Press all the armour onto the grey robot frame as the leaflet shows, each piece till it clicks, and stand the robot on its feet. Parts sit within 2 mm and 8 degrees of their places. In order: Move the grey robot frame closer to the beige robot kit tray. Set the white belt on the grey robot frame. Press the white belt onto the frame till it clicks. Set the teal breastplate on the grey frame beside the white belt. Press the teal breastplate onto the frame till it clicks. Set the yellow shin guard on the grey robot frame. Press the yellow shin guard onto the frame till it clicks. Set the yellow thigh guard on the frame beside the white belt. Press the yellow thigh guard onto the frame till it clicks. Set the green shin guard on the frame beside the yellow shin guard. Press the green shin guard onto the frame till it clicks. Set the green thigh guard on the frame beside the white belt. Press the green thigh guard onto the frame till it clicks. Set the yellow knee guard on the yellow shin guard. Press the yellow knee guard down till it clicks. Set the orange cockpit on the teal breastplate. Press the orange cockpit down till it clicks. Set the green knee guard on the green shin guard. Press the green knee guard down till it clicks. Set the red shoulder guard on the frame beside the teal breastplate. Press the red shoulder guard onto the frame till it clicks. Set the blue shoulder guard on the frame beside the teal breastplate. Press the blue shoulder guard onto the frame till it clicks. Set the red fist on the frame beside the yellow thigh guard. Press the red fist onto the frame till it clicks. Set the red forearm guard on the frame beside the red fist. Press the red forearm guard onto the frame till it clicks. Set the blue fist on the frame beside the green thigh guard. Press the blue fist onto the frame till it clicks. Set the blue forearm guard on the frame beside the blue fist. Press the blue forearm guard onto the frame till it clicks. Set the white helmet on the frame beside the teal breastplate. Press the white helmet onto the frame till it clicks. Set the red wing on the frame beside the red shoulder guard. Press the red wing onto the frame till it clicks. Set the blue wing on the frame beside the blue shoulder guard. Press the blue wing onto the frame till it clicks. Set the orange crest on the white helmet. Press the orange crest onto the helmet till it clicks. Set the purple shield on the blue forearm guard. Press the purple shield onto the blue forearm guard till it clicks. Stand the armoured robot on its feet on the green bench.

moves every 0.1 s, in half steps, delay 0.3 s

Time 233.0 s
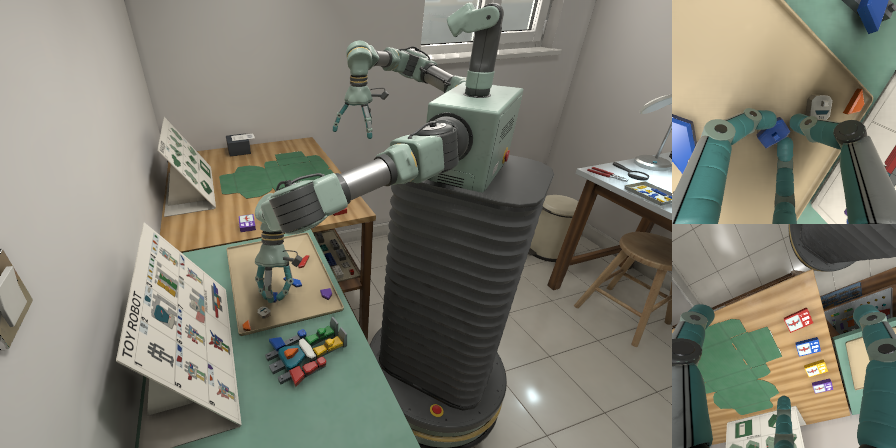C532 R520607581500600500446500416142t500418647i571541647m429541647e572561627 L457679443496591459491459409020t500515645i517492646m482491646e485590411

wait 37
L502496499
L502492499
L502484499
L503472501
L503470501
hold
hold
hold
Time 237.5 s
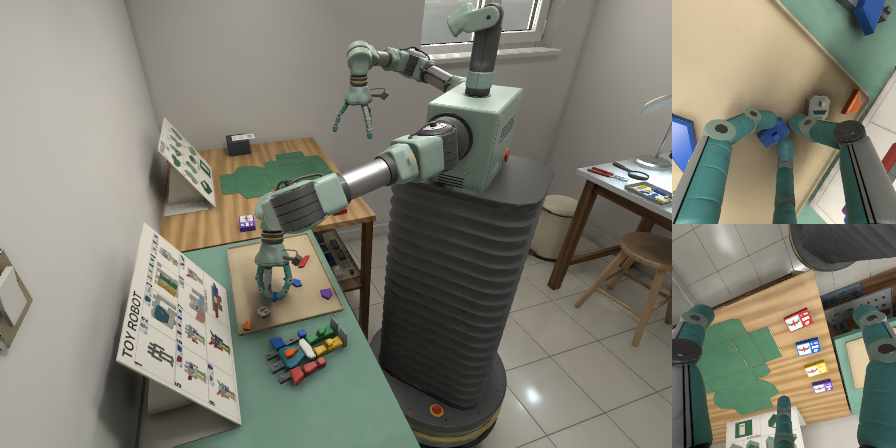C532 R520607581500600500446500416142t500418647i571541647m429541647e572561627 L457677443496591459492459409020t500515645i517492646m482491646e485589410

hold
L505476496500506500500
L509456486500514500500
L522438457500532500500
L534436427500548500500
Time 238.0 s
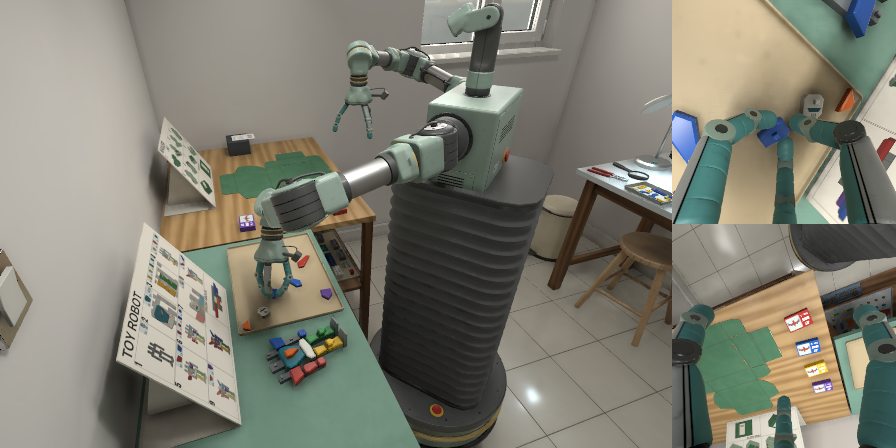C532 R520607581500600500445500416142t500418647i571541647m429541647e572561627 L457675443496591459491459409020t500515645i517492646m482491646e485588410

L546450398502564499500
L551468383502574499500
L554488376502578499500
L554504376500580500500
L550524386500576500500e649490414
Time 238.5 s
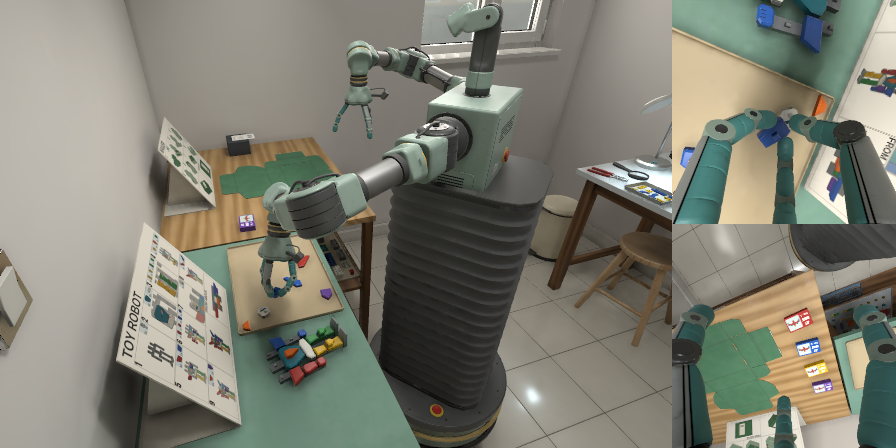C532 R520607581500600500446500416142t500418647i571541647m429541647e572561627 L461666434488592462472460413020t500515645i517492646m482491646e495584397

L543540402500568500500e629492435
L531548432500550500500
L520548458500532500500
L512534482
L506518493
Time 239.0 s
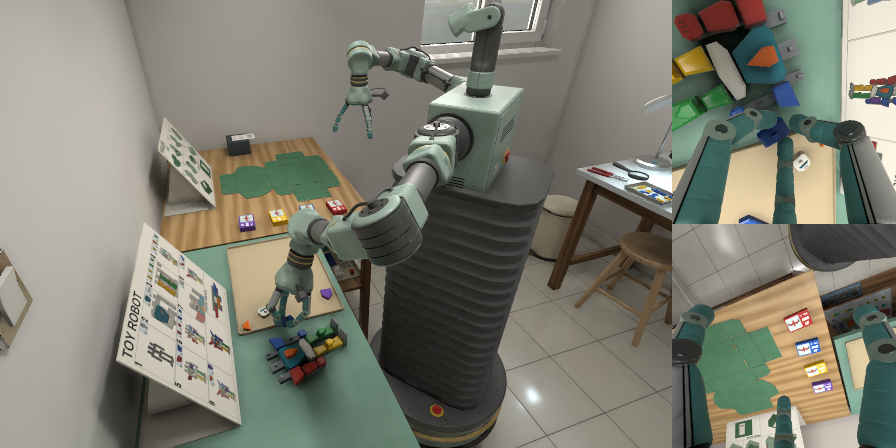C532 R521607581500600500446500416142t500418647i571541647m429541647e572561627 L470669410470592474430461441020t500515645i517492646m482491646e524581376

hold
hold
hold
L504500499
L504504499503500501500
L502506499
